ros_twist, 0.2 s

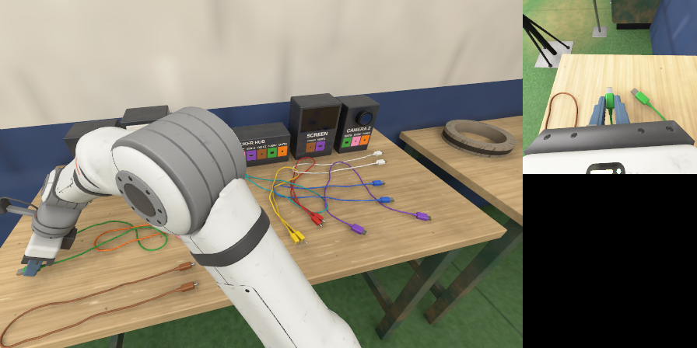R 403 554 45, -11 62 -78, 98 18 0, 15. Base. Head -12 38. Camera 9 133 529, 77 -16 -61, -20 -98 0

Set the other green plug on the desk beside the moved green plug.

twist: {linear: {x: -0.016, y: 0.040, z: -0.094}, angular: {x: -0.02, y: 0.02, z: 0.09}}
gripper: {position: 0.000}
cmd_vel: {linear: {x: 0.000, y: 0.000}, angular: {z: 0.00}}
head: {pan: 0.00, tilt: 0.00}
